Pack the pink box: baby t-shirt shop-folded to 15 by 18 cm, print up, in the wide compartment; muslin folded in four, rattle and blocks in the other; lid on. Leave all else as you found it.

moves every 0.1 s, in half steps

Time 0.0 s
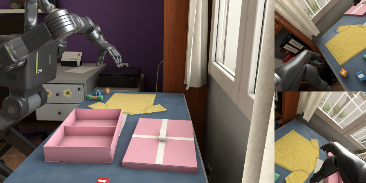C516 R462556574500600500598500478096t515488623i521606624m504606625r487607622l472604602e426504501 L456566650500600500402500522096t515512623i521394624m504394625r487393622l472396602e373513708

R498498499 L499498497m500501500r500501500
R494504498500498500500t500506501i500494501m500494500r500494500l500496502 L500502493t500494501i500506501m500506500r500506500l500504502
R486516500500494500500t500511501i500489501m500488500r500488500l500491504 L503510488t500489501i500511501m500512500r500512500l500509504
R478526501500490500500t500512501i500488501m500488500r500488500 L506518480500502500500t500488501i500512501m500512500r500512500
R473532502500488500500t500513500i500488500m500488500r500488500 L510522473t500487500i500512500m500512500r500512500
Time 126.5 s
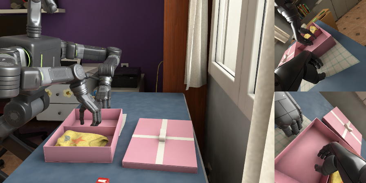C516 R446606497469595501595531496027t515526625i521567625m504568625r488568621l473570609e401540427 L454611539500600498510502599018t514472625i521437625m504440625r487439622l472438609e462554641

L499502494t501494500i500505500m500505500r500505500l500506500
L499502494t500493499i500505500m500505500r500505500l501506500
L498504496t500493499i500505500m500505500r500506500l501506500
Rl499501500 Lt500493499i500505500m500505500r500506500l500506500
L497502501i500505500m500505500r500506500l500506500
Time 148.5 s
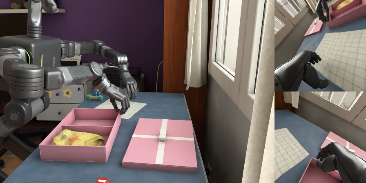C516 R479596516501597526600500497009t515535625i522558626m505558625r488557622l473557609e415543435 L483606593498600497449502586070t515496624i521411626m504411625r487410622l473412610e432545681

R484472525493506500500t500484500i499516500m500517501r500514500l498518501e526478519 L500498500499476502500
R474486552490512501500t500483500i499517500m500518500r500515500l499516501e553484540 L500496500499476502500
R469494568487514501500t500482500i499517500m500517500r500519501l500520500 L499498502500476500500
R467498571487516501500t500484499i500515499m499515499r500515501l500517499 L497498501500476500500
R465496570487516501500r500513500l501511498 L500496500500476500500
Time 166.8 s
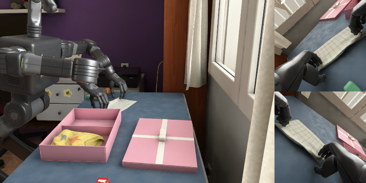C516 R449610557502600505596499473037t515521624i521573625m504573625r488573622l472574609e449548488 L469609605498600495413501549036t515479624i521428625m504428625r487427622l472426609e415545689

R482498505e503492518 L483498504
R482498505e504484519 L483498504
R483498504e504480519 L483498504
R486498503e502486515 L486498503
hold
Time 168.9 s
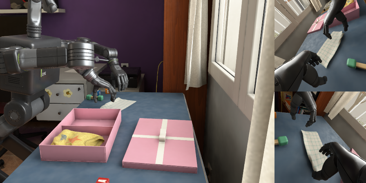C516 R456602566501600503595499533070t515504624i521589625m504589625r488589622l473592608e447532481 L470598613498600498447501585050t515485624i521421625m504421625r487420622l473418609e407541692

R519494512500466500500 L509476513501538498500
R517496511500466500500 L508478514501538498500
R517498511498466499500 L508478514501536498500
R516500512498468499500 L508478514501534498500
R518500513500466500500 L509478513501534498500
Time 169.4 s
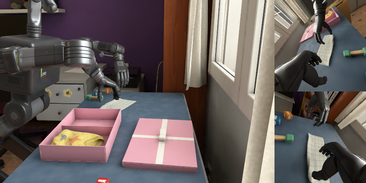C516 R461601569500600501580499560070t515504624i521589625m504589625r488589622l473592608e446530477 L472593617499600499477501597050t515485624i521421625m504421625r487420622l473418609e411541691

R518502513500466500500 L507480511501534498500
R519502512498466499500 L505480510503532499500
R516504512498466499500 L505482510503528499500
R516504512501466498500 L505484510501526498500
R516504512501466498500 L505486508500522500500e518492495
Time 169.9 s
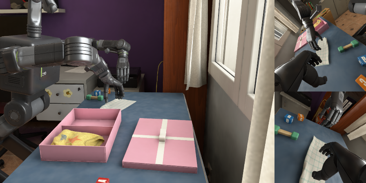C516 R466603573500600500558500582070t515504624i521589625m504589625r488589622l473592608e446528478 L474588620500600500505500600050t515485624i521421625m504421625r487420622l473418609e416541689

R517504511498468499500 L503486507500518500500
R512502507500480500500 L501490503501510498500
hold
R497498498
hold
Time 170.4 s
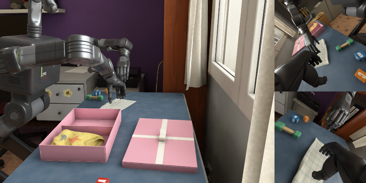C516 R468604575500600500545500589070t515504624i521589625m504589625r488589622l473592608e446527480 L475587621500600500513500599050t515485624i521421625m504421625r487420622l473418609e418540688

hold
hold
R498510499
R499520502
R499524502
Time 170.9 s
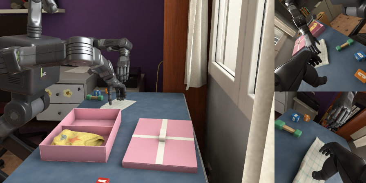C516 R468606575500600500545500589070t515504624i521589625m504589625r488589622l473592608e446528480 L475587621500600500513500599050t515485624i521421625m504421625r487420622l473418609e418540688

R499522502
R497518501
R498514499
R498510499
R498508499
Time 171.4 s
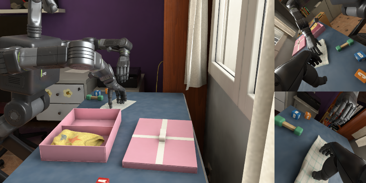C516 R469611575500600500545500589070t515504624i521589625m504589625r488589622l473592608e447532481 L475587621500600500513500599050t515485624i521421625m504421625r487420622l473418609e418540688

hold
hold
R497502498t500505500i500497500m500497500r500498500l500498501
R497504498t500507500i500495500m500495500r500496500l500496501
Ri500495500l500496501
Rt500507500i500495500m500495500r500496500l499497500
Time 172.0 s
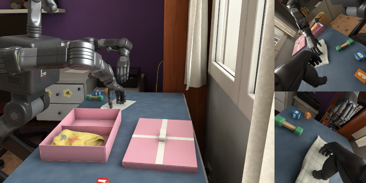C516 R468611576500600501545500589062t515507624i521585625m504585625r488586622l474585610e447532481 L475587621500600500513500599050t515485624i521421625m504421625r487420622l473418609e418540688

Ri500495500m500495500r500495500l499500499
Rt500506500i500495500l499502499
Rt500506500i500495500m500496500r500495500l499503498
Ri500495500m500496500r500495500l499503498
Rt500505500i500495500m500496500r500495500l499503498
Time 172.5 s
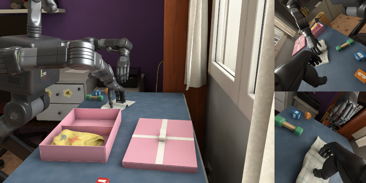C516 R468611576500600501545500589051t515512624i521579625m504579625r488578622l474582611e447532481 L475587621500600500513500599050t515485624i521421625m504421625r487420622l473418609e418540688

Rt500505500i500495500m500496500r500495500l499508498
Rt500505500i500495500m500496500r500495500
Ri500495500m500496501r500494500
Rt501505501i500495500m500496501r500494500
Ri500495500m500496500r500494500
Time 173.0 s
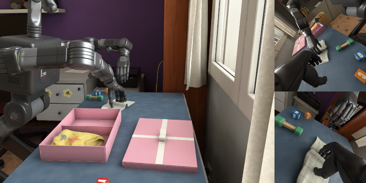C516 R468611576500600501545500589042t515516624i521573625m504573625r488570622l472590609e447532481 L475587621500600500513500599050t515485624i521421625m504421625r487420622l473418609e418540688

Rt500505500i500495500m500495500r500494500
Rt500505500i500495500m500495500r500494500
R499506497t500506500i500495500m500495500r500494500
Ri500495500m500495500r500494500
Rt501506500i500495500m500495500r500494500
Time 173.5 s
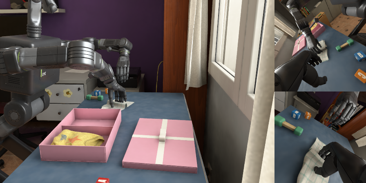C516 R468611575500600500545500589031t514519625i521565625m504565625r488560622l472590609e447532482 L475587621500600500513500599050t515485624i521421625m504421625r487420622l473418609e418540688

Rt501507500i500495500m500495500r500494499
Rt500507499i500495500m500495500r500494499
Rt500508499i500495500m500495500r500494500
Ri500495500m500495500
Rt500505500i500494500m500495500r500495500
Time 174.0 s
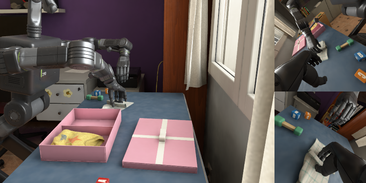C516 R469611576500600500545500589017t515526624i521558626m504557625r488552622l472590609e447532482 L475587621500600500513500599050t515485624i521421625m504421625r487420622l473418609e418540688

Rt500505500i500494500m500495500r500495500
Ri500494500m500495500
Rt500506500i500493499m500495500
Rt500505500i500498499m500495500
Rt500506500m500495500
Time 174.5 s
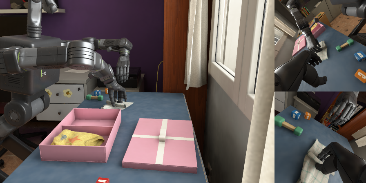C516 R469611575500600501545500589005t514531625i521551625m504550626r488547622l472590609e447532481 L475587621500600500513500599050t515485624i521421625m504421625r487420622l473418609e418540688

R498506496498500499500t501507500m500496500
Rt501507499
Rt501510497i499495499m500496498
Rt503526490i499486495m501492496l500499500
Rt505538480i498479490m502488493l500498501
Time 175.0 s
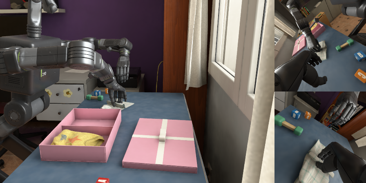C516 R469611576500600500545500589000t515535624i522551625m504548626r488547622l472589609e447532482 L475587621500600500513500599050t515485624i521421625m504421625r487420622l473418609e418540688

Rt506540478i498478489m502487493l500498501
Rl500498501
Rl500499500
Rt505539478
Ri498477488
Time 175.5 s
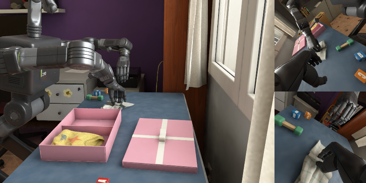C516 R469611575500600500545500589000t515538624i521551625m503547625r488547622l472585610e447532482 L475587621500600500513500599050t515485624i521421625m504421625r487420622l473418609e418540688

Rl500503499
hold
Rt505539478
R497502498
R497498498
R497490498
R497482498
R497474498e497478501
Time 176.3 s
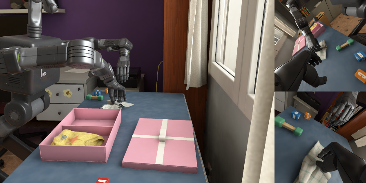C516 R469609575500600500545500589000t516538624i522551626m503546625r488547622l472586610e447531481 L475587621500600500513500599050t515485624i521421625m504421625r487420622l473418609e418540688

R498472499e497476501
R498468499e497476501
R498466499e496474500
R498460499e495476497
R497458498e494474498
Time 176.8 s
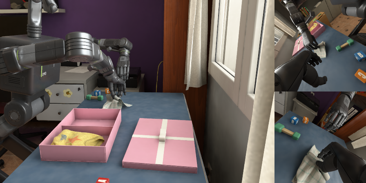C516 R469600575500600500545500589000t516539624i522551626m503546625r488547622l472586610e446524481 L475587621500600500513500599050t515485624i521421625m504421625r487420622l473418609e418540688

R497460498
R498456499
R498456499
R498456499
R498456499
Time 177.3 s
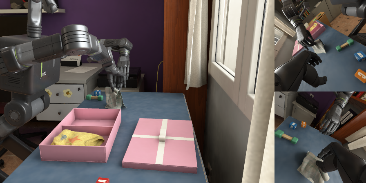C516 R468589575500600500545500589000t516539624i522551626m503546625r488547622l472586610e444518480 L475587621500600500513500599050t515485624i521421625m504421625r487420622l473418609e418540688

R498458499
R498462499
R498468499
R498478499
R498484499
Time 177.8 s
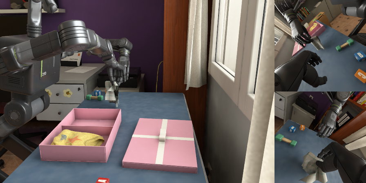C516 R468582575500600500545500589000t516539624i522551626m503546625r488547622l472587610e443514479 L475587621500600500513500599050t515485624i521421625m504421625r487420622l473418609e418540688

R498490499
hold
R497496498
hold
hold
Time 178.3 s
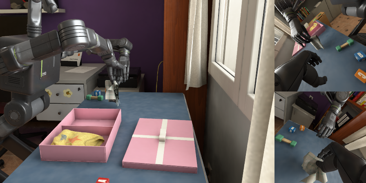C516 R468581575500600500545500589000t516539624i522551626m503546625r488547622l472587610e442514478 L475587621500600500513500599050t515485624i521421625m504421625r487420622l473418609e418540688

hold
hold
hold
hold
hold
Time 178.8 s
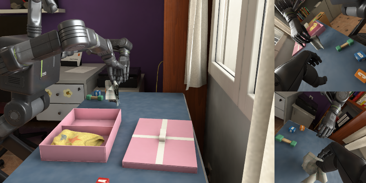C516 R468581575500600500545500589000t516539624i522551626m503546625r488547622l472587610e442514478 L475587621500600500513500599050t515485624i521421625m504421625r487420622l473418609e418540688

hold
hold
hold
hold
B499500500
B491501499
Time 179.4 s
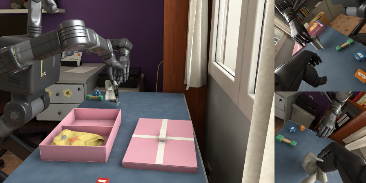C516 R468581575500600500545500589000t516539624i522551626m503546625r488547622l472587610e442514478 L475587621500600500513500599050t515485624i521421625m504421625r487420622l473418609e418540688

B477503496
R493496500 B462505494
B450506492
B443507491
B440507491
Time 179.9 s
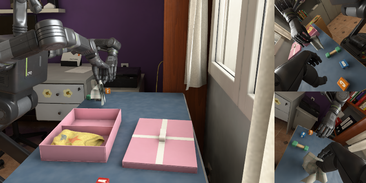C516 R445580580501600500547500588000t516539624i522551626m503546625r488547622l472587610e421513483 L453586625501600500516500599050t515485624i521421625m504421625r487420622l473418609e401540693

B444507491
B450506492
B461505493
B475502496
hold
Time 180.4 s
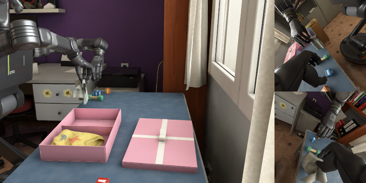C516 R425580584501600500549500587000t516539624i522551626m503546625r488547622l472587610e396514488 L434587629501600500518500598050t515485624i521421625m504421625r487420622l473418609e382540698

hold
hold
hold
hold
hold
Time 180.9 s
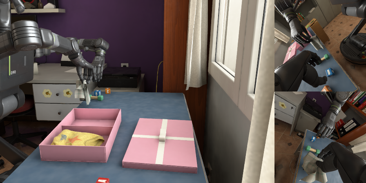C516 R427581583500600500549500587000t516539624i522551626m503546625r488547622l472587610e396514488 L436587629500600500518500598050t515485624i521421625m504421625r487420622l473418609e382540698

hold
hold
hold
hold
hold
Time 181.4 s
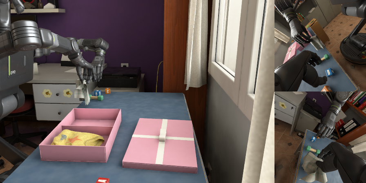C516 R427581583500600500549500587000t516539624i522551626m503546625r488547622l472587610e396514488 L436587629500600500518500598050t515485624i521421625m504421625r487420622l473418609e382540698

R496496500
hold
hold
hold
hold
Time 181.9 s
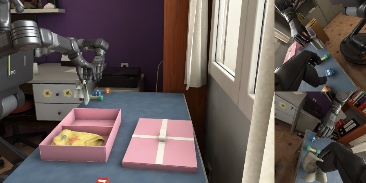C516 R427581583500600500549500587000t516539624i522551626m503546625r488547622l472587610e396514488 L436587629500600500518500598050t515485624i521421625m504421625r487420622l473418609e382540698

hold
hold
hold
hold
R492496479500514500500
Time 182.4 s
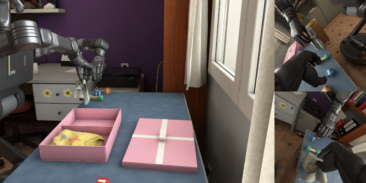C516 R427581583500600500550500587000t516539624i522551626m503546625r488547622l472587610e396514488 L436587629500600500518500598050t515485624i521421625m504421625r487420622l473418609e382540698

R488494459500530500500
R485492448501536498500
R485492448501536498500
R484494450500536500500
R486494451499538502500
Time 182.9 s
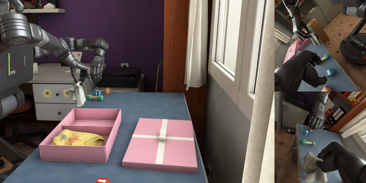C516 R423579570500600500575499566000t516539624i522552626m503546625r488547622l472587610e390508480 L436587629500600500518500598050t515485624i521421625m504421625r487420622l473418609e382540698

R486492451499538502500
R484492450500536500500e478480479
R484494450500536500500
R484494450500536500500
R486494451500536500500
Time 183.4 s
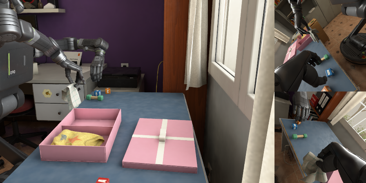C516 R420578558500600501593499538000t516539624i522552626m503546625r488547622l472587610e385504474 L435587629500600500518500598050t515485624i521421625m504421625r487420622l473418609e382540698

R486492451500538500500
R486494451499536502500
R484494450499536502500
R484494450500536500500
R485494448498534499500e480484487
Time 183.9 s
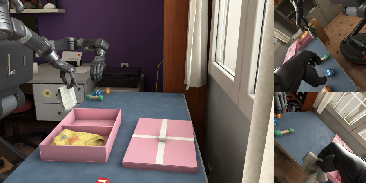C516 R416577545500600501600500505000t516539624i522552626m503546625r488547622l472587610e380502469 L436587629500600500518500598050t515485624i521421625m504421625r487420622l473418609e382540698

R483496437497524501500
R480498426499514502500
R482502420500508500500
R481502417500506500500 L497496498
R482502420500506500500e431520437
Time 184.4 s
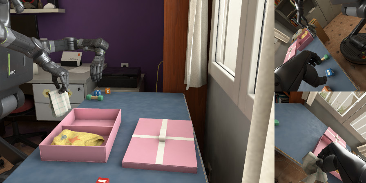C516 R412577525500600501600500494000t516539624i522552626m503546625r488547622l472587610e367504455 L435587629500600500518500598050t515485624i521421625m504421625r487420622l473418609e382540698

R482504423500506500500
R491512428
R501522439
R515528462
R524530484
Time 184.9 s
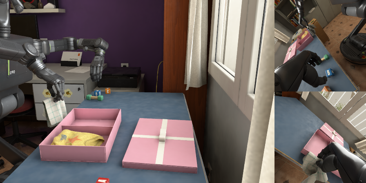C516 R413583511500600501600500492000t516539624i522552626m503546625r488547622l472587610e353513444 L435587629500600500518500598050t515485624i521421625m504421625r487420622l473418609e382540698

R529528495
R533526497
R535522496
R537522497e528504513
R537520497e528504515
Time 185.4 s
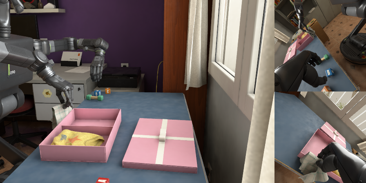C516 R422590510500600500600500492000t516539624i522552626m503546625r488547622l472587610e359516446 L435587629500600500518500598050t515485624i521421625m504421625r487420622l473418609e382540698

R538518496e525502513
R538516496e525508513
R538518496
R538520496
R538520496
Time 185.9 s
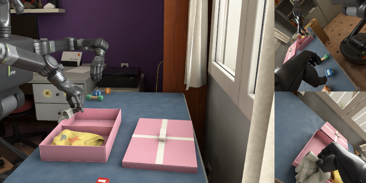C516 R433595509500600500600500492000t516539624i522552626m503546625r488547622l472587610e366518449 L435587629500600500518500598050t515485624i521421625m504421625r487420622l473418609e382540698

R535522496
R535522496
R535524496
R534524495
R531524496
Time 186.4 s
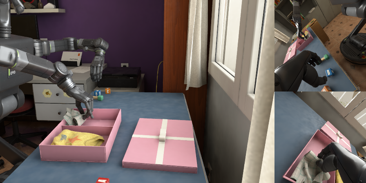C516 R443602508500600500600500492000t516539624i522552626m503546625r488547622l472587610e372522452 L435587629500600500518500598050t515485624i521421625m504421625r487420622l473418609e382540698

R528524496
R525522497
R524518496
R523514498e518502516
R521512497e516502515
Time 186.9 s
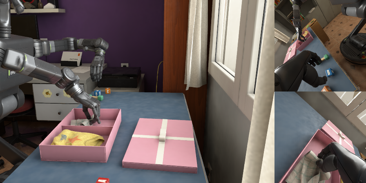C516 R450607508500600500600500492000t516539624i522552626m503546625r488547622l472587610e377525455 L435587629500600500518500598050t515485624i521421625m504421625r487420622l473418609e382540698

R517506496e511506509
R511506497
R507500497
hold
hold
hold
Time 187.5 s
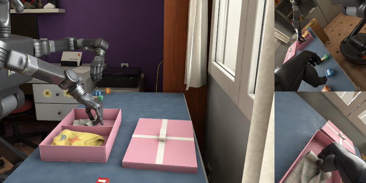C516 R452608507500600500600500492000t516539624i522552626m503546625r488547622l472587610e379525457 L435587629500600500518500598050t515485624i521421625m504421625r487420622l473418609e382540698

Rt505537479i497476488m502489493
Rt503526487i498486493m501498496r499505500l500498500
Rt500503498i499505499m500513501r498515501l500492500
Rt499485501i500517500m500521500r498524502l501490500
Rt499480502i500518500m501519501r500515500l501490499
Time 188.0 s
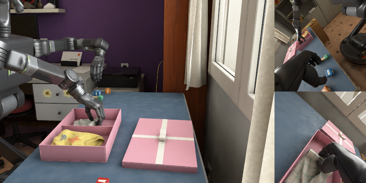C516 R452608507500600500600500492014t515534623i521562626m504562626r486565623l472577610e379525457 L435587629500600500518500598050t515485624i521421625m504421625r487420622l473418609e382540698

Rt500481502i500515500m501514500l500496499
Rt500492500i500506499r501505499
Rt500498500i500501500m500502500l500500499
Rt500501500i500499500
hold
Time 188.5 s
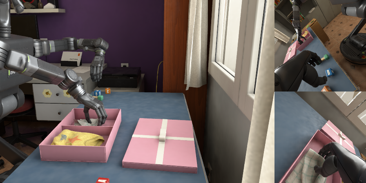C516 R452608507500600500600500492035t515522624i521572625m504571626r487572622l472574609e379525457 L435587629500600500518500598050t515485624i521421625m504421625r487420622l473418609e382540698

hold
R500498500
R503498499
R506498499
R507498497
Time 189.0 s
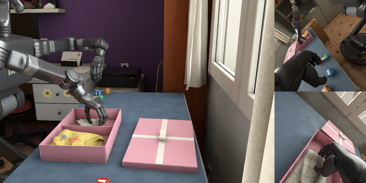C516 R453608507500600500600500492034t515522624i521571625m504571626r487572622l472574609e379525457 L435587629500600500518500598050t515485624i521421625m504421625r487420622l473418609e382540698

R508498498
R510498499
R510496499
R511496497
R514496497
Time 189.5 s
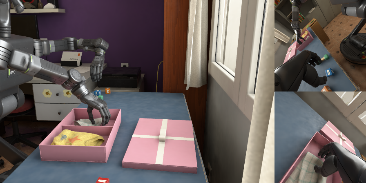C516 R456608507500600500600500492034t515522624i521571625m504571626r487572622l472574609e380526458 L435587629500600500518500598050t515485624i521421625m504421625r487420622l473418609e382540698

R514498497
R514498497
R514498497
R515496498
R515498498
